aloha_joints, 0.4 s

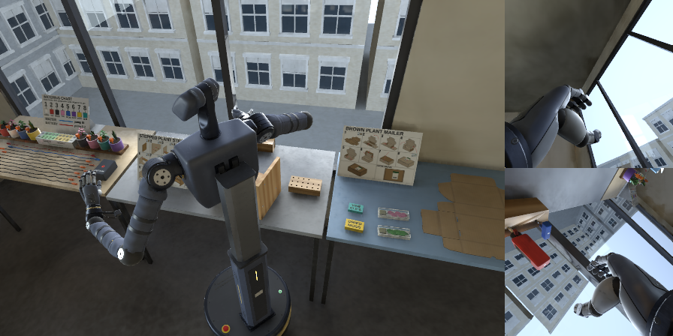R joints 22 67 -46 113 -18 -56 -7, 570 -443 1143, 58 -81 -10, 76 58 -28, 74, tips 15 2 124, 21 91 125, 4 91 125, -12 91 122, -27 90 109. L joints -21 39 19 91 8 57 45, 465 436 1201, 92 -38 0, 0 0 -100, 52, tips 15 -13 124, 21 -80 125, 4 -81 125, -13 -81 121, -27 -83 109. Torso joints 898. Base. Camera -913 377 2225, 65 -36 -67, -55 -83 -8
[-0.360, 0.675, 0.327, 1.581, 0.131, 0.989, 0.786, 0.55, 0.015, -0.013, 0.124, 0.021, -0.080, 0.125, 0.004, -0.081, 0.125, -0.013, -0.081, 0.121, -0.027, -0.083, 0.109, 0.376, 1.171, -0.796, 1.980, -0.322, -0.971, -0.120, 0.77, 0.015, 0.002, 0.124, 0.021, 0.091, 0.125, 0.004, 0.091, 0.125, -0.012, 0.091, 0.122, -0.027, 0.090, 0.109, 0.898, 0.000, 0.000, 0.000]

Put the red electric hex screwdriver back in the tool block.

[-0.360, 0.675, 0.326, 1.582, 0.131, 0.988, 0.786, 0.54, 0.015, -0.013, 0.124, 0.021, -0.080, 0.125, 0.004, -0.081, 0.125, -0.013, -0.081, 0.121, -0.027, -0.083, 0.109, 0.440, 1.227, -0.757, 2.100, -0.178, -1.052, -0.217, 0.77, 0.015, 0.003, 0.124, 0.021, 0.092, 0.125, 0.004, 0.090, 0.125, -0.012, 0.092, 0.122, -0.028, 0.093, 0.108, 0.898, 0.000, 0.000, 0.000]
